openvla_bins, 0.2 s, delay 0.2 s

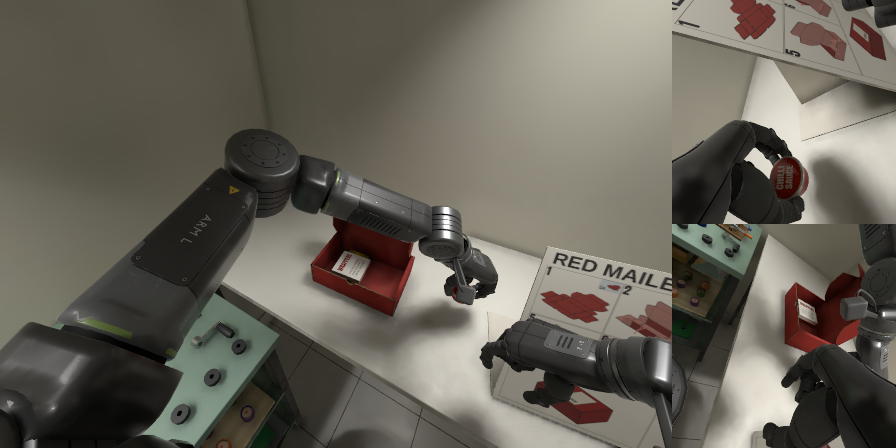R 265 236 386, 1 76 65, -66 -48 58, 29, tips 15 16 124, 15 77 125, 6 43 74, -9 40 66, -21 39 60. L 283 151 565, 1 65 76, -100 2 0, 41, tips 15 -19 124, 24 -76 125, 6 -75 125, -10 -42 57, -22 -41 53. Base. Head 22 38. Camera 1388, -2 -76 -65

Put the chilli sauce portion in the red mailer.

128 128 128 128 128 128 76 128 128 128 128 128 128 128 128 128 128 128 128 128 128 128 107 123 122 127 105 108 70 128 128 128 128 128 128 128 128 128 128 128 128 128 128 128 128 128 128 128 128
